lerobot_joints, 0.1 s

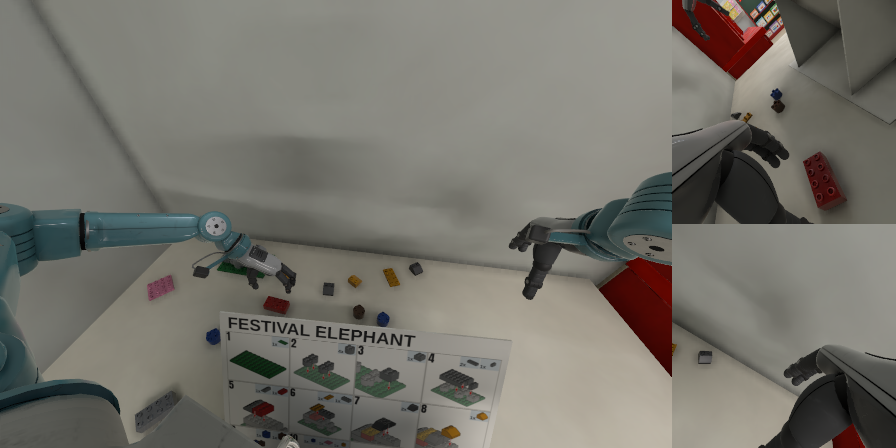R joints 99 47 -86 115 -121 81 -110, 526 -178 260, 0 0 -100, 100 0 0, 96, tips 15 -12 123, 21 106 124, 4 106 125. L joints 77 78 -99 104 115 -40 -64, 403 333 62, 0 0 -100, -35 94 0, 76, tips 15 -1 124, 24 -92 125, 6 -92 125. Torso joints 302. Base. Camera 148 34 586, 70 30 -65, 40 -92 0
{"right_j1.pos": 99.4, "right_j2.pos": 46.8, "right_j3.pos": -85.7, "right_j4.pos": 115.2, "right_j5.pos": -120.9, "right_j6.pos": 81.1, "right_j7.pos": -110.0, "right_grip.pos": 100, "right_thumb_x.pos": 15.0, "right_thumb_y.pos": -12.0, "right_thumb_z.pos": 123.1, "right_index_x.pos": 21.2, "right_index_y.pos": 105.6, "right_index_z.pos": 124.2, "right_middle_x.pos": 4.0, "right_middle_y.pos": 106.3, "right_middle_z.pos": 125.3, "left_j1.pos": 77.4, "left_j2.pos": 78.0, "left_j3.pos": -98.5, "left_j4.pos": 103.7, "left_j5.pos": 115.2, "left_j6.pos": -40.4, "left_j7.pos": -64.1, "left_grip.pos": 79, "left_thumb_x.pos": 15.2, "left_thumb_y.pos": -0.9, "left_thumb_z.pos": 124.3, "left_index_x.pos": 23.8, "left_index_y.pos": -92.1, "left_index_z.pos": 125.4, "left_middle_x.pos": 6.3, "left_middle_y.pos": -92.2, "left_middle_z.pos": 125.3, "t1.pos": 301.9, "forward.pos": 0.0, "left.pos": 0.0, "turn_left.pos": 0.0}

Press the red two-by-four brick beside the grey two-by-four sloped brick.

{"right_j1.pos": 99.4, "right_j2.pos": 46.8, "right_j3.pos": -85.7, "right_j4.pos": 115.2, "right_j5.pos": -120.9, "right_j6.pos": 81.1, "right_j7.pos": -110.0, "right_grip.pos": 100, "right_thumb_x.pos": 15.0, "right_thumb_y.pos": -12.0, "right_thumb_z.pos": 123.1, "right_index_x.pos": 21.2, "right_index_y.pos": 105.6, "right_index_z.pos": 124.3, "right_middle_x.pos": 4.0, "right_middle_y.pos": 106.3, "right_middle_z.pos": 125.3, "left_j1.pos": 76.3, "left_j2.pos": 76.5, "left_j3.pos": -98.1, "left_j4.pos": 104.0, "left_j5.pos": 116.4, "left_j6.pos": -43.8, "left_j7.pos": -71.2, "left_grip.pos": 80, "left_thumb_x.pos": 15.8, "left_thumb_y.pos": -1.3, "left_thumb_z.pos": 124.2, "left_index_x.pos": 23.8, "left_index_y.pos": -92.4, "left_index_z.pos": 125.4, "left_middle_x.pos": 6.3, "left_middle_y.pos": -92.4, "left_middle_z.pos": 125.3, "t1.pos": 302.0, "forward.pos": -0.2, "left.pos": 0.0, "turn_left.pos": 0.0}
